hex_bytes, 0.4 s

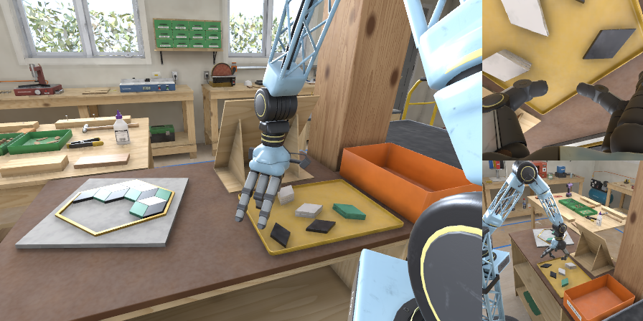R 81 399 639, -1 100 1, -45 0 -89, 46, tips 0 -36 158, 30 124 157, 0 33 161, -30 124 157. Base. Camera 1329, 0 39 92, 100 -1 0

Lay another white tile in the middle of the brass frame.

C0B5C67F88098095BDB1E800800800800800800800800800800800800800800800
